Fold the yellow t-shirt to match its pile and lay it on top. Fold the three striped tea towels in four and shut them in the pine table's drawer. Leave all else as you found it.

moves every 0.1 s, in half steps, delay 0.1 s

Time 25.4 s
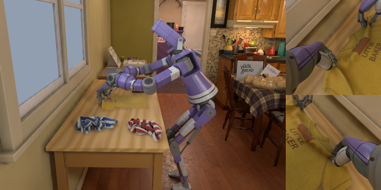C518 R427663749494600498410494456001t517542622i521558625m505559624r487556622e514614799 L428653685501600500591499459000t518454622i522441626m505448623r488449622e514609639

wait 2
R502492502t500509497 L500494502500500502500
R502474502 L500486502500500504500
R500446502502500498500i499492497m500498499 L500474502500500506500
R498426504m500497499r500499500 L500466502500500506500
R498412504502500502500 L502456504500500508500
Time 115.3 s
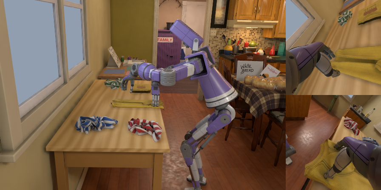C518 R532662702499600499499499400096t516492623i521606624m504606626r488607622e568613790 L476631684491600500565505425052t515487625i521420625m504420625r488419622e541586607

hold
Rm499499500
hold
hold
hold
hold
hold
hold
hold
hold
Rm500500501
Rm501500500
Rm501500500
hold
Rm499500500
hold
hold
hold
hold
hold
hold
Rm501500500
hold
hold
hold
hold
hold
hold
hold
Rm499500500
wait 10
Rm501500500
hold
Rt499505502i500496501m500495500r500495500
R500492500t500502501i500498501m500498500r500499500 L499500503
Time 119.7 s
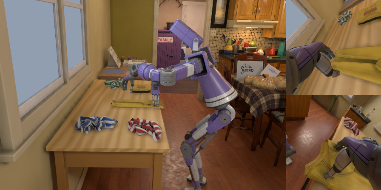C518 R532662702499600499499499400096t516493623i521605624m504606625r488605622e568613790 L476631684491600500565505425052t515487625i521420625m504420625r488419622e541586607

R500482500500502500500t499504502i500497501m500494500r500496500 L498500507501500497500
R500466500502504499500t500502501i500498501 L499500513503500497500
R500452500502506499500m500498500r500500499 L499500520504500494500
R500448500502510499500i500497500r500496500 L500500523506500493500
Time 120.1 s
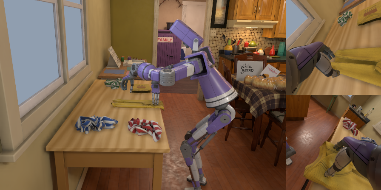C518 R532656702499600499496499400090t515496625i521602625m504600625r488602622e566610791 L475631686494600501566505425052t515487625i521420625m504420625r488419622e540587608

R499458503502514499500t500507501i500496501m500498500r500494500 L499498526504502494500
R496464506500520500500t500501500i500500499m500496500r500497500 L497500533503502497500
R493464511498530501500t500501499i500496499m500495500r500497500 L496500542
R489468521498536501500t500500499m500495500r500497500 L495502544
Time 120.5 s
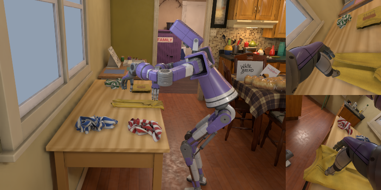C518 R531647703499600500481500402084t515499625i521599625m504597625r488598622e566607793 L475631693497600504565505424052t515487625i521420625m504420625r488419622e536588613

R483470530500536500500t500502499i500495500m500496500r500496500 L494500547498502501500
R478472538500536500500t500503500m500498500r500497500 L494500547
R472474546500536500500t500501500i500498500r499500500e514480531 L492500548
R467476555501538502500t500502500m500499500r500497500 L490502547
